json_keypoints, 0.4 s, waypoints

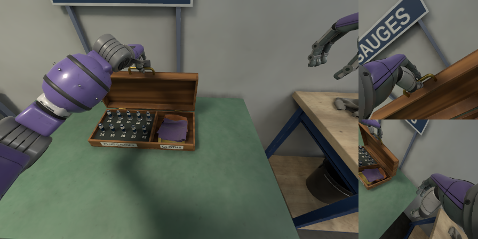R 451 -326 410, 0 1 -100, 95 32 0, 46, tips 15 16 124, 21 78 125, 4 78 125, -12 77 122. L 661 179 289, 44 0 -90, -90 0 -44, 0, tips 15 -37 124, 21 -53 124, 4 -52 125, -13 -55 121. Base. Head 3 46. Camera 107 4 569, 70 3 -72, 5 -100 0
{"right": {"points": [450.5, -326.6, 529.9, 419.3, -336.2, 409.8, 482.4, -315.2, 410.1], "thumb": [15.1, 16.1, 124.1], "index": [20.8, 77.8, 125.1], "middle": [3.8, 77.5, 125.1], "ring": [-12.1, 77.4, 121.8]}, "left": {"points": [607.5, 178.8, 396.8, 651.5, 179.0, 284.7, 669.9, 179.0, 293.8], "thumb": [14.9, -36.9, 124.2], "index": [21.0, -52.5, 124.2], "middle": [3.7, -52.2, 124.7], "ring": [-12.7, -55.4, 121.2]}, "base": [0.0, 0.0, 0.000], "head": [0.050, 0.798]}

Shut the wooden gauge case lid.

{"right": {"points": [449.1, -326.8, 529.9, 417.7, -336.6, 409.7, 481.2, -315.5, 410.0], "thumb": [14.6, 15.3, 123.9], "index": [21.0, 78.0, 125.3], "middle": [4.1, 77.3, 125.3], "ring": [-12.6, 77.9, 122.6]}, "left": {"points": [575.0, 178.0, 397.0, 623.2, 178.2, 286.6, 640.8, 178.2, 296.1], "thumb": [16.1, -57.9, 115.7], "index": [20.6, -46.5, 122.0], "middle": [4.4, -48.3, 122.7], "ring": [-12.7, -54.3, 121.0]}, "base": [-0.1, 0.0, 0.000], "head": [0.051, 0.799]}
